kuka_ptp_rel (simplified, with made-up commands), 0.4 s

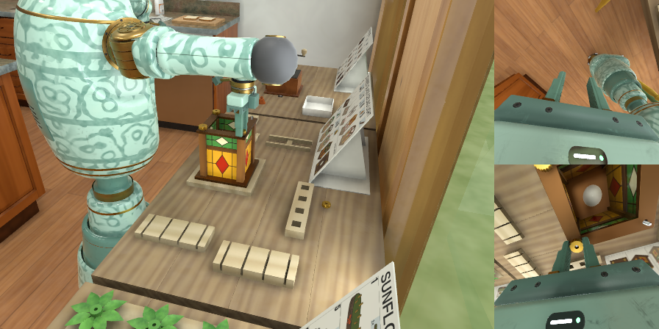R joints 106 62 -114 136 111 -92 156, 327 -246 998, 0 0 -100, 82 57 0, 23. L joints 77 96 -74 133 122 -105 -119, 301 406 1042, 2 0 -100, -16 -99 -1, 42. Torso joints 375. Base. Camera -228 -1060 1468, 50 70 -51, 82 -57 3

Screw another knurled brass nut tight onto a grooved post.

R: PTP_REL {A1 0.02, A2 0.00, A3 0.00, A4 0.14, A5 -0.09, A6 -0.02, A7 0.11}
R: GRIP(37.1)
L: PTP_REL {A1 0.01, A2 0.13, A3 -0.01, A4 0.10, A5 -0.03, A6 0.08, A7 -0.07}
